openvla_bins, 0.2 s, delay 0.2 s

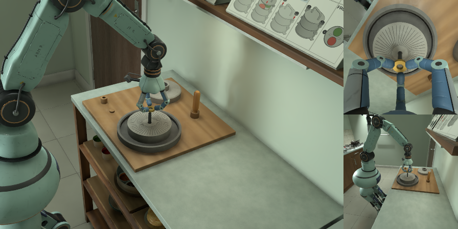R -78 -22 1449, -6 82 57, 66 -40 64, 26, tips 0 -23 132, 17 10 132, -18 10 132. Base. Camera 1803, 6 -82 -57

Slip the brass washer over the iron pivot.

128 128 128 128 128 128 20 128 128 128 128 128 128 128 128 128 128 128 128
